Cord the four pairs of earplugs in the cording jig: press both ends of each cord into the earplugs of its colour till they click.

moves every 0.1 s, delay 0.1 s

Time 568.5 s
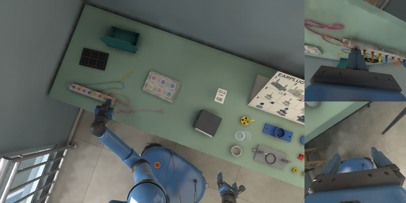C584 R611868177522587544580510441094e563819080 L441848289511575566401499517005e487834198

L500513500
L500513500
hold
hold
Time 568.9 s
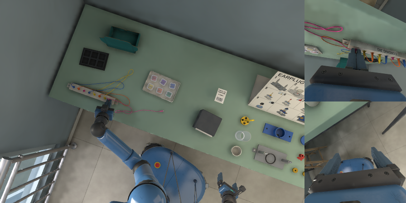C584 R611868177522587545580510441094e563819080 L441849289510573567401499517005e488835197

hold
L500508500
L500506500
L501504500
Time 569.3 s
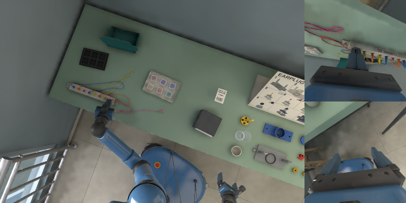C584 R611868177522587544580510441094e563819080 L441849289510574567401499517005e488835197

L501502499497500500515
hold
L500501500
hold
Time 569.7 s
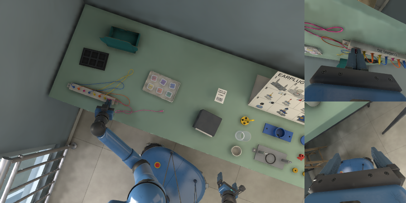C584 R611868177522587544580510441094e563819080 L441850288510575565401499516012e488835197

L500499500
L500498498
L500495497
L500488496500500499500
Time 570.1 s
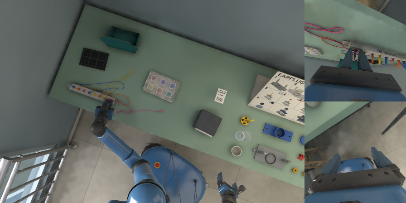C584 R611868177522587544581510441094e563819080 L441849288511576565401500517020e488835198

L501481494500499498505
L506476491498495494500
L512475489497491489510
L521479488495487483500
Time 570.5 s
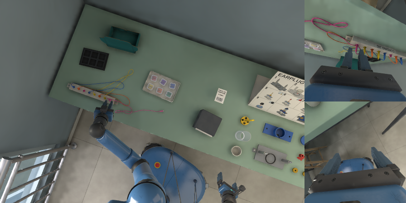C584 R611868177522587544581510441094e563819080 L443842285512576564401504513025e486834198

L529484488492484479505
L534491491490483476500
L537497494489482474505
L539501497488482474500
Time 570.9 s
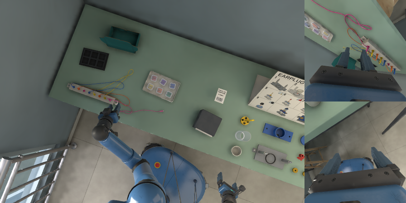C584 R611868177522587544580510441094e563819080 L454834281520578559406533488035e487834198

L540503500487482474505
L540504500486482474500
L540504499485482475503
L539503500484482476500
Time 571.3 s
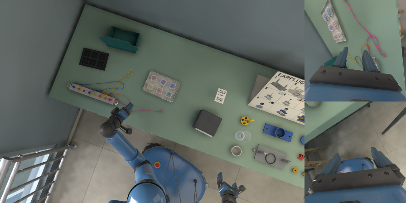C584 R611868177522587544580510441094e563819080 L472836280536578552433560456045e491835197

L539502500483482477500
L539503498482483477500
L538504498481484478500
L537504497479485479500
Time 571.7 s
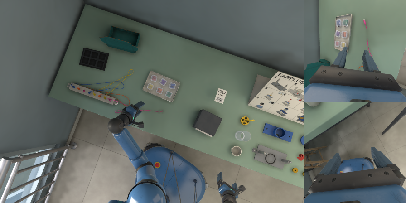C584 R611868177522587544580510441094e563819080 L489837279550575543472561426048e493835195

L536504496478485480500
L534506495477486482500
L533509494476487483500
L529511494477488485500
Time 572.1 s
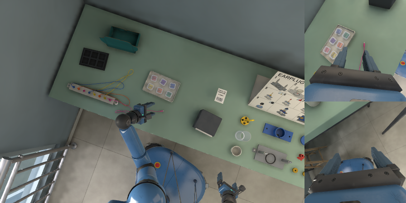C584 R611868177522587544580510441094e563819080 L505839278563571531506536407048e495835194

L524512495480490488500
L516509496486494492500
L509505497491496496500
L504502499496498498500
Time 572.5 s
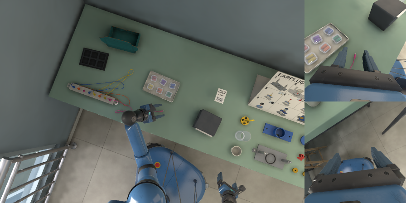C584 R611868177522587544580510441094e563819080 L516844275572566520523504403048e496835193

hold
L500500500500500500500
hold
L500500500500500500496
L500502501
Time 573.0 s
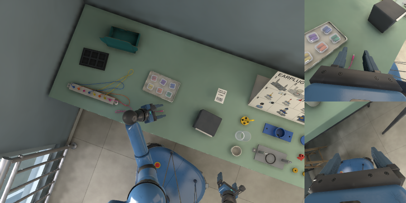C584 R611868177522587544581510441094e563819080 L517845275573566519525500403048e496835193

L500506501500499500483
L500511501
L500514501500498500493
L500515501
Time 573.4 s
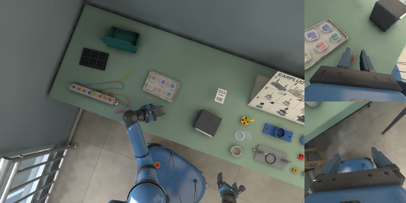C584 R611868177522587544580510441094e563819080 L517848276573566520526500404027e496836192

L500514500
L500511500
L500508500
L500506500
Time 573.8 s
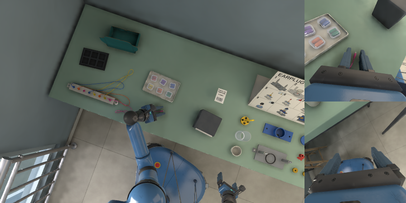C584 R611868177522587544580510441094e563819080 L517854276572566521527500404027e497836190

L500503500
hold
hold
L500502500500500500473
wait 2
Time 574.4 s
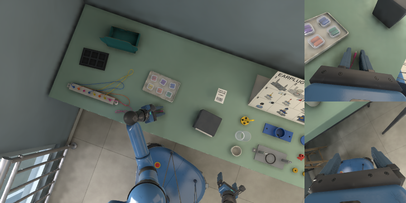C584 R611868177522587544580510441094e563819080 L517855276573565521527500404027e497836189

hold
hold
hold
hold
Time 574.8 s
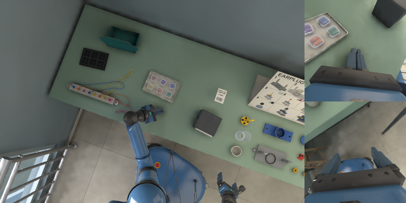C584 R611868177522587544581510441094e563819080 L517855275573565521527500404005e497836189

hold
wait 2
L500499501
L500494502501500501500
L496486505503501502500
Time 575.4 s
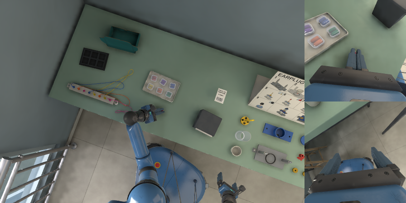C584 R611868177522587544580510441094e563819080 L517854276573566521527500404005e497836189

L489480508506503504500
L480476513511506506500
L471476518516509509500
L464480521519511512500
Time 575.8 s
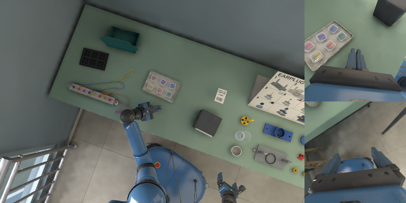C584 R611868177522587544580510441094e563819080 L511845280569568525520515403005e495835194

L459484523520513514500
L455489524521513516500
L453492524521513517500
L453494523519513517500
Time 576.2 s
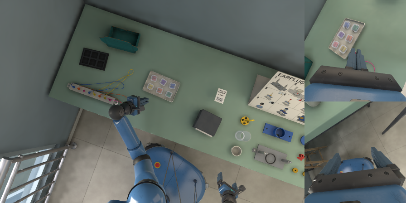C584 R611868177522587544581510441094e563819080 L492839291559573535495546411005e489834205

L453496523518514517500
L452497522517514518500
L451497521517514519500
L451499520516514519500
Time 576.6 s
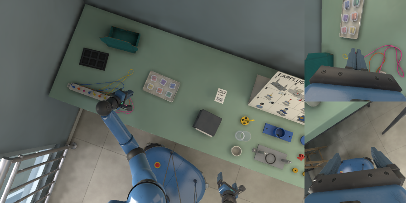C584 R611868177522587544581510441094e563819080 L471837301548576544463563431005e481830214

L451501518515515520500
L450502517514515521500
L450503515514515521500
L450501513514514521500
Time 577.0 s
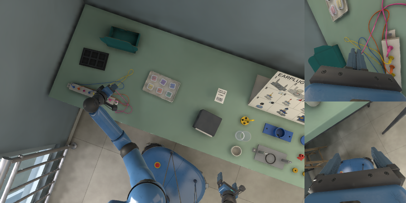C584 R611868177522587544581510441094e563819080 L449838309536578552432560458005e473826220

L450497510513514521500
L450492505512515522500
L450490499512515522500
L452493491510515522500
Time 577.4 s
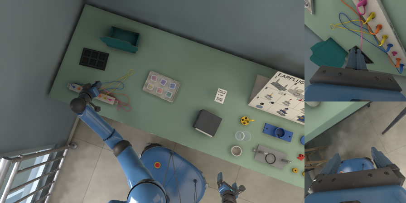C584 R611868177522587544581510441094e563819080 L426836312524576560409539487005e464822223

L455499485508516523500
L462507482506514521500
L471513482504511517500
L482517486502508512500
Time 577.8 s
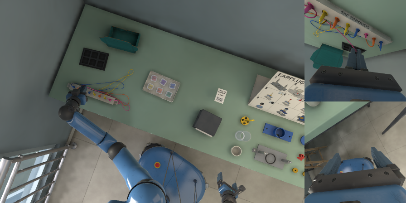C584 R611868177522587544581510441094e563819080 L408837306514575565401509511005e458820221

L490517492500505507500
L497513497
L500508499
hold
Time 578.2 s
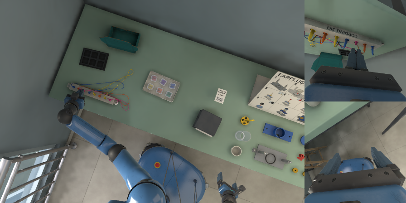C584 R611868177522587544580510441094e563819080 L404843303511576564401500517005e458821218

L500501500
hold
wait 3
L500502499
L500505499
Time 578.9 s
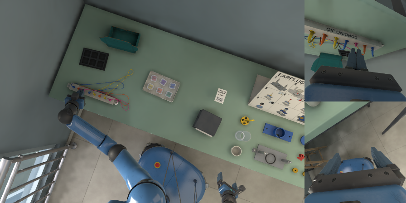C584 R611868177522587544581510441094e563819080 L404844303511576564401500517005e458821218

L500508499
L500510500
L500510500
L500509499
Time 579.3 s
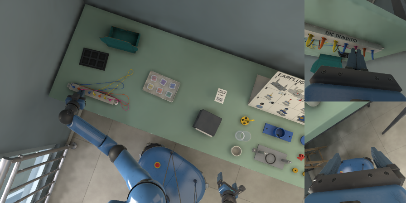C584 R611868177522587544581510441094e563819080 L404847302511576564401500517005e459822217

L500510498
L500513499
L500514499
L501515499
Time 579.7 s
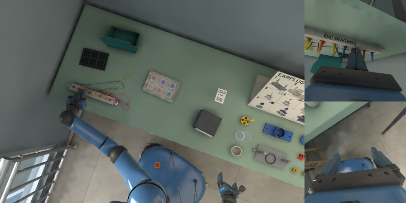C584 R611868177522587545580510441094e563819080 L404849302511574566401499517005e459822217

hold
hold
hold
L500509499
L500507499
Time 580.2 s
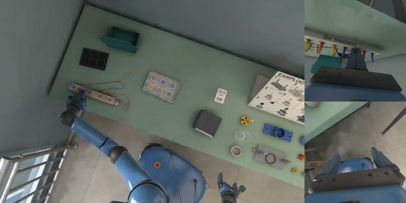C584 R611868177522587544580510441094e563819080 L404849302511574567401499517005e460822216

L500504500
L500502500498500500516
L500501499
hold
